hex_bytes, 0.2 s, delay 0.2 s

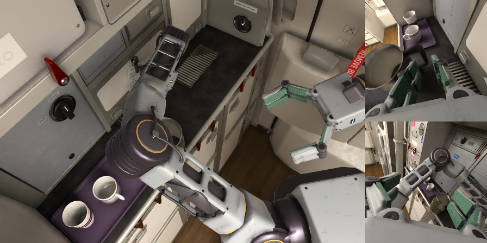R 153 482 251, -90 37 -24, -26 0 97, 112. L -157 760 482, -44 70 -57, -79 0 61, 35. Camera 906, -5 87 49, 100 6 0

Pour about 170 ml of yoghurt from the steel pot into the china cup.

8008008008008008000027FD80180E82A8007E0B0F
